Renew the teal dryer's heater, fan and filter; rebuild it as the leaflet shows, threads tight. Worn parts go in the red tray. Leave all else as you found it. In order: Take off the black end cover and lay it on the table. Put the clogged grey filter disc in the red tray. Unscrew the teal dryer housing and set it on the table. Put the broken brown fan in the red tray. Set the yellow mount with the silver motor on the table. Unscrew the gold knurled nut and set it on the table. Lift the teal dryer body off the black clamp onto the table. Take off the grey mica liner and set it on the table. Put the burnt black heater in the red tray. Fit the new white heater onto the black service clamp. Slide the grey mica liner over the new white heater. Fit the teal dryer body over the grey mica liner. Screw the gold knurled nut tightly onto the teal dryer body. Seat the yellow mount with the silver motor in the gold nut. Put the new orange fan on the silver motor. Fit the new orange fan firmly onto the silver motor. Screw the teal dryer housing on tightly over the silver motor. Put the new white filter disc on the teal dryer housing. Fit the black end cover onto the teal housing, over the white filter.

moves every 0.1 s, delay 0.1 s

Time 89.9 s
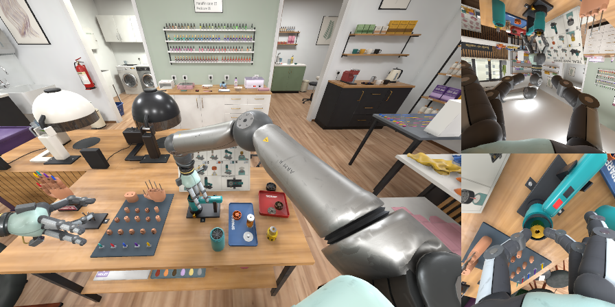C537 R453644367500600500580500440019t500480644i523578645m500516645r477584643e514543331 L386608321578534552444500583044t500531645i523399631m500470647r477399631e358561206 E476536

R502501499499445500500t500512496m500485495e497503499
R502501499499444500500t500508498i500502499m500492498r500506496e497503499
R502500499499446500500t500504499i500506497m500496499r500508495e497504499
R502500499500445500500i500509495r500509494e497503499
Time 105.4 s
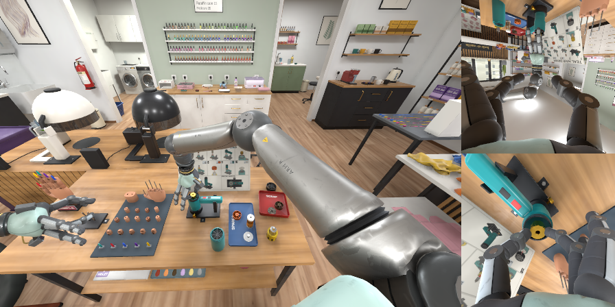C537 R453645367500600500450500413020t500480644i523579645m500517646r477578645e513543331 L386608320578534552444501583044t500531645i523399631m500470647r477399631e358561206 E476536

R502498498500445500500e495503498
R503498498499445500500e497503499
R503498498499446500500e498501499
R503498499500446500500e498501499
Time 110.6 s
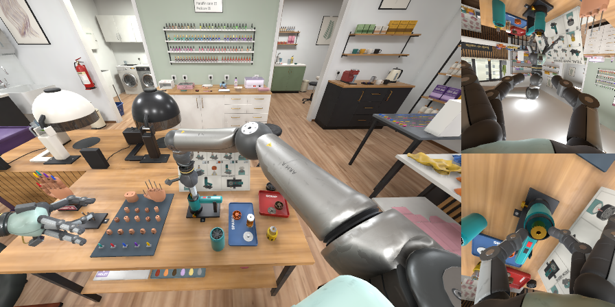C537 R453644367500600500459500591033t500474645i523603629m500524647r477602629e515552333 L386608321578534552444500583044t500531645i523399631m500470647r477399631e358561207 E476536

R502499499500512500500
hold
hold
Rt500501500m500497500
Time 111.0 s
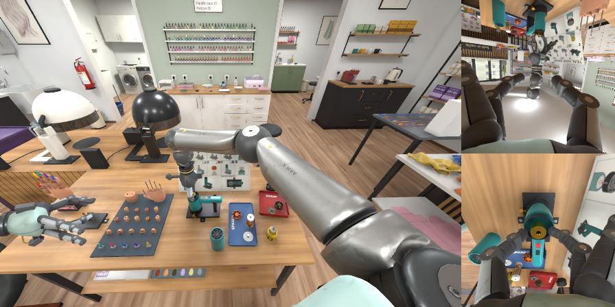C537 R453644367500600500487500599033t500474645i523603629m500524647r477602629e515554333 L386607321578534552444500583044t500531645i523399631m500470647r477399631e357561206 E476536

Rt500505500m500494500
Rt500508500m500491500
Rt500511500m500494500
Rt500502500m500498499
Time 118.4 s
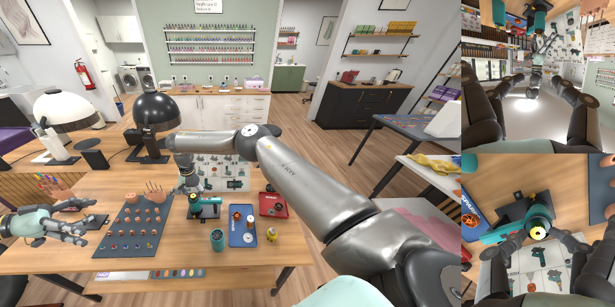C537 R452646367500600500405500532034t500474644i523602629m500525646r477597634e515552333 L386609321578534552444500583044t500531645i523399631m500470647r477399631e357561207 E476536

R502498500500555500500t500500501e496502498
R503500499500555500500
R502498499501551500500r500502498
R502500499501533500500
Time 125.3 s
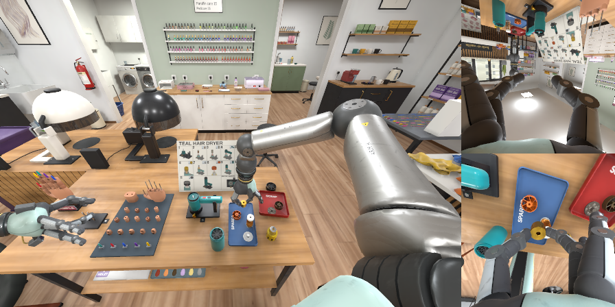C537 R515645356500600500595500530020t500481645i523585643m500518646r477579645e575538336 L386608321578534552444500583044t500531645i523399631m500470647r477399631e357561207 E476536

R551515489500517499500
R550517489500517499500e543522481
R548518490500516499500
R547522490500516500500
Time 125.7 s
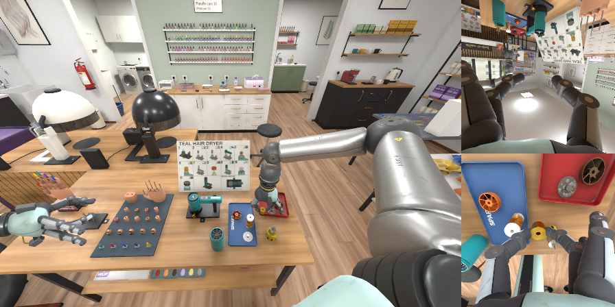C537 R537652352500600500600500504020t500481645i523585643m500518646r477579645e596546329 L386608321578534552444500583044t500531645i523399631m500470647r477399631e357561207 E476536

R542526491500515500500e530521479
R537530491500513500500e523521482
R526529494500508499500
R515527497501505499500
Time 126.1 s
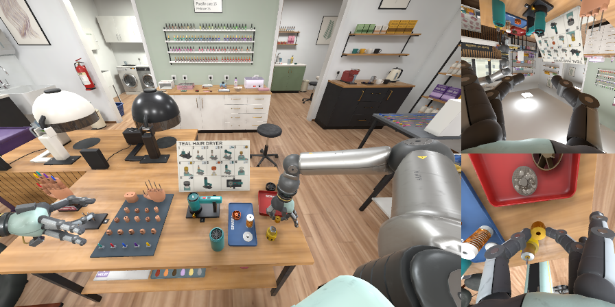C537 R554664349500600499599500484020t500481645i523585643m500518646r477579645e609555319 L386608321578534552444500583044t500531645i523399631m500470647r477399631e357561207 E476536

R506522498e498512501
R502515499e498512501
R500507499e499505501
hold
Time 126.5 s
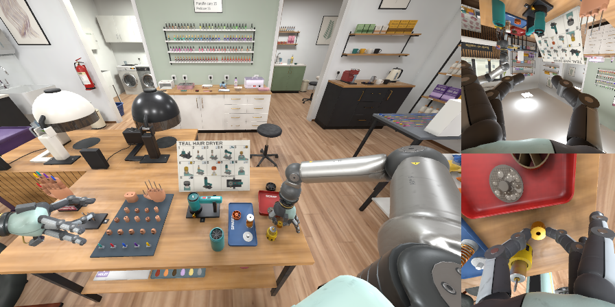C537 R557673348501600500598499481020t500481645i523585643m500518646r477579645e610560318 L386608321578534552444500583044t500531645i523399631m500470647r477399631e357561207 E476536

hold
hold
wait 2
R499499499
R499499500
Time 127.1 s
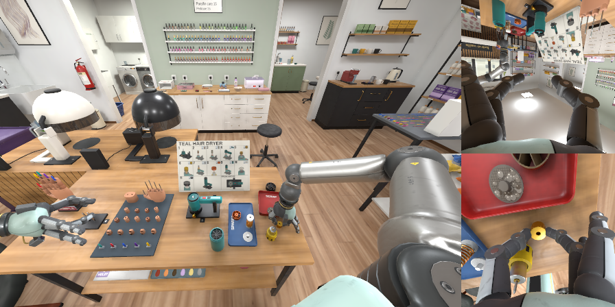C537 R556674348501600500598499481020t500481645i523585643m500518646r477579645e610560319 L386608321578534552444500583044t500531645i523399631m500470647r477399631e357561207 E476536

R499499500500500501500
hold
R500499499500500500500
hold
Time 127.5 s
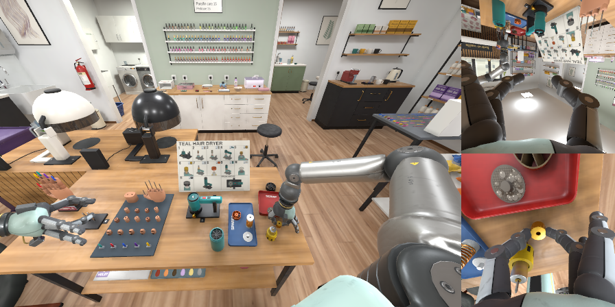C537 R556674349500600500598500481020t500481645i523585643m500518646r477579645e610560319 L386608321578534552444500583044t500531645i523399631m500470647r477399631e357561207 E476536

Rt500508498m500489496r500499500
R501500499t500495503i500497501m500503502r500498501
Rt500468506i500493503m500526505r500497501
Rt500455503i500491503m500542503r500497501
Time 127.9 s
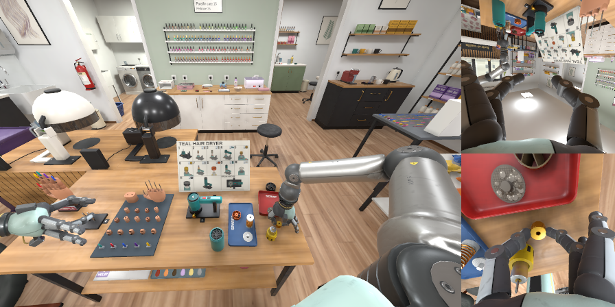C537 R556674348500600500598500481024t500478646i523583644m500520648r477577645e610560319 L386608321578534552444500583044t500531645i523399631m500470647r477399631e357561207 E476536

Rt500452498i500493502m500548498r500497501
Rt500466494m500530496
Rt500482495m500519495
Rt500490496
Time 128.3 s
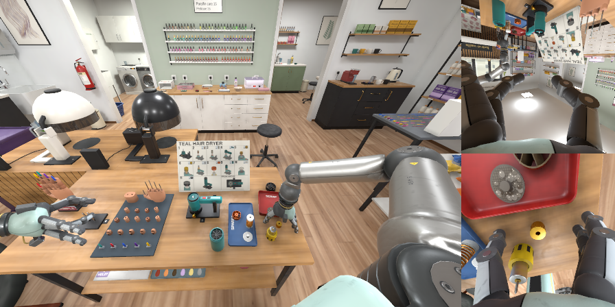C537 R556674348500600500598500481119t500431648i523574646m500567648r477574646e610560319 L386608321578534552444500583044t500531645i523399631m500470647r477399631e357561207 E476536

hold
R500495499t500501499i500495500m500497500r500496500
R500487499t500506499i500492500m500492500r500493500
R497477500500501500500t500509500i500490500m500489500r500490500
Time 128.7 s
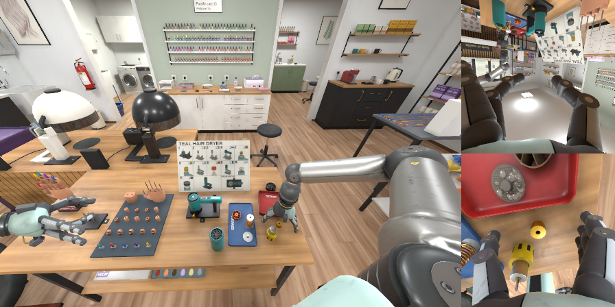C537 R556672348500600500598500481127t500427645i523571646m500571647r477572647e610560319 L386608321578534552444500583044t500531645i523399631m500470647r477399631e357561207 E476536

R492468502500503500500t500510500i500490500m500489500r500490500
R482464503500507500500t500509500i500490500m500490500r500490500
R469465506500512500500t500508500i500489500m500490500r500490500
R459469508500515500500t500506500i500489500m500489500r500489500
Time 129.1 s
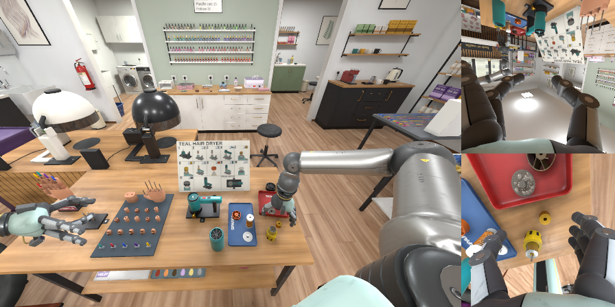C537 R550659350500600500596500473102t500438645i523558646m500558647r477559647e610556318 L386608321578534552444500583044t500531645i523399631m500470647r477399631e357561207 E476536

R453474508500517500500t500506499i500495500m500496500r500490500
R451478508500518500500t500507499i500495500m500496500r500496500e459488527
R450481509500519500500t500508499m500497500r500497500e455484526
R450483509500519500500t500508501i500492500m500493500r500494500e450482524
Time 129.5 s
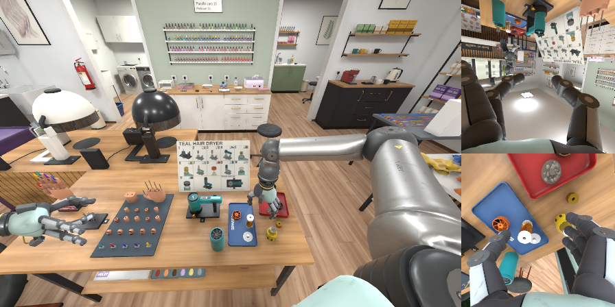C537 R530648353500600500587500450088t500445645i523550646m500550647r477550647e597552328 L386608321578534552444500583044t500531645i523399631m500470647r477399631e357561207 E476536

R450485509500519500500t500498500i500499500m500499500r500499500e450480520
R449487509501519500500t500499500e449483517
R449490509501520500500t500502500i500500501m500499500r500499500e448491514
R448490509500520500500t500503500i500501500m500501500r500501500e448489510
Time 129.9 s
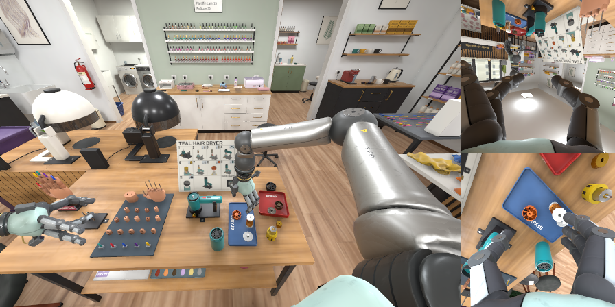C537 R508642357500600500569500427083t500447645i523547646m500548647r477548647e576544337 L386608321578534552444500583044t500531645i523399631m500470647r477399631e357561207 E476536

R450493509500519500500e447493507
R449493510501519500500m500501500e448498504
R449494509501520501500
R449496509500520500500
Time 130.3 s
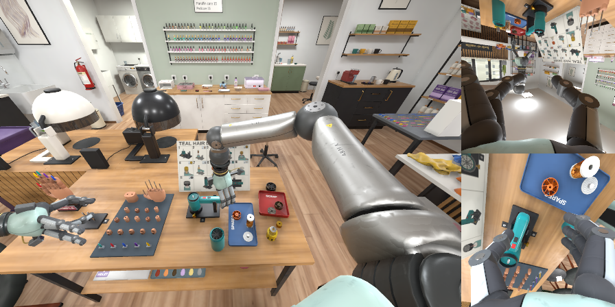C537 R485639361500600500545500411081t500450645i523548647m500548647r477548647e554540340 L386608321578534552444500583044t500531645i523399631m500470647r477399631e357561207 E476536

R449497509500519500500e443502494
R450500509501519500500e440501489
R454503509501518500500
R461508507501515501500
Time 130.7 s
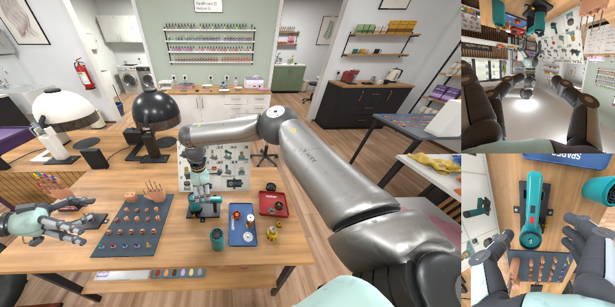C537 R463639365501600499517499401081t500450645i523548647m500548647r477548647e530542337 L386608321578534552444500583044t500531645i523399631m500470647r477399631e357561207 E476536

R473512505501511501500
R486517503501506501500
R496520501
R502521499
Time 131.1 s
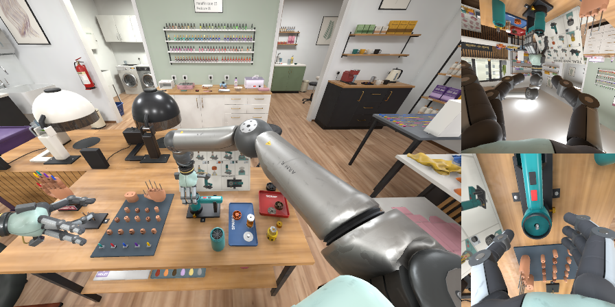C537 R452645367500600500503500400081t500450645i523548647m500548647r477548647e515549332 L386608321578534552444500583044t500531645i523399631m500470647r477399631e358561207 E476536

R503520499
R502514499500500500500
R501506499
R501500499
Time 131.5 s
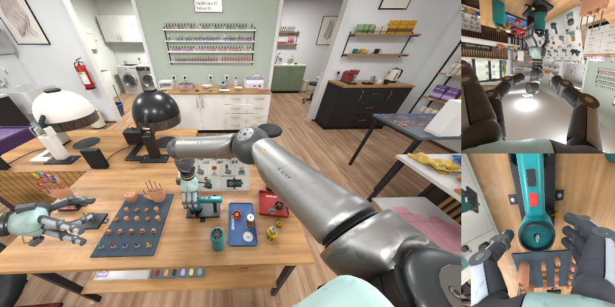C537 R452653367500600499503499400081t500450645i523548647m500548647r477548647e513554332 L386608321578534552444500583044t500531645i523399631m500470647r477399631e357561206 E476536

hold
hold
hold
hold
R503499499
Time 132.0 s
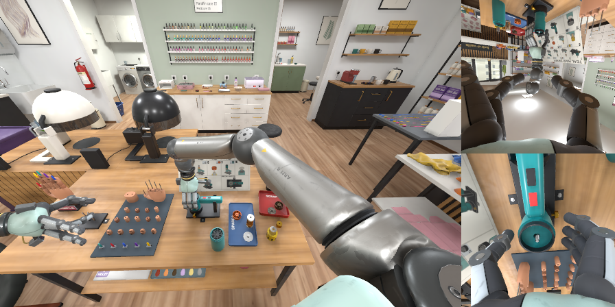C537 R452653367500600500503500400081t500450645i523548647m500548647r477548647e513554332 L386608321578534552444500583044t500531645i523399631m500470647r477399631e357561206 E476536

hold
hold
hold
Rt500504500i500496500m500497500r500497500
Rt500507500i500493500m500494500r500493500
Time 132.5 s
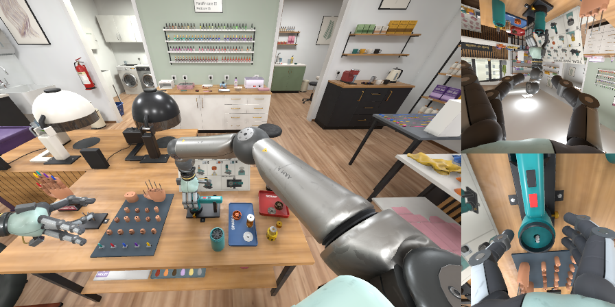C537 R453653367500600500503500400080t500450645i523548647m500548647r477548647e514554332 L386608321578534552444500583044t500531645i523399631m500470647r477399631e357561207 E476536

Rt500510500i500490500m500490500r500490500
Rt500510500i500489500m500489500r500489500
Rt500508500i500488500m500488500r500489500
Rt500508500i500488500m500488500r500488500
